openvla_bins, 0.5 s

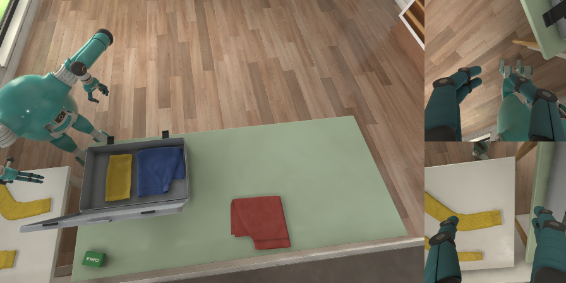R -942 196 1074, 1 41 91, 100 -7 2, 126, tips 0 -75 145, 12 74 147, -12 75 147. L -663 -265 1269, 0 41 91, -50 79 -36, 47, tips 0 33 146, 12 -32 147, -12 -32 147. Base. Camera 1269, 0 -42 -91

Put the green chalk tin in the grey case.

128 128 128 128 128 128 255 128 128 128 128 128 128 128 128 128 128 128 128 128 128 128 96 128 128 128 128 128 128 128 128 128 145 68 180
